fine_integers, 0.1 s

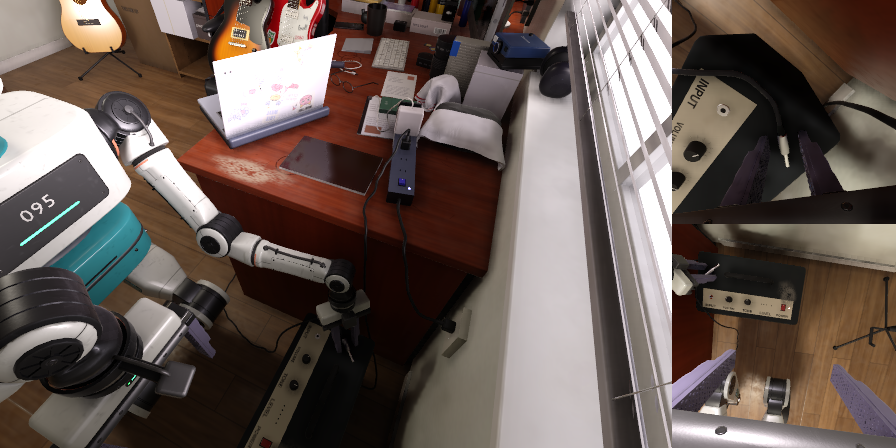R 457 -119 814, 0 0 -100, 0 -100 0, 128. L 615 181 415, 21 -20 -96, 69 73 0, 38. Camera 678 -120 1299, -23 59 -77, 92 40 4
45737,-11899,81430,-31402,43,-28,12800,61509,18071,41502,10597,26619,-1620,3842

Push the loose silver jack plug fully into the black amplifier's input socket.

45762,-11898,81382,-31402,46,-19,12800,61509,18074,41302,10716,26576,-1637,45
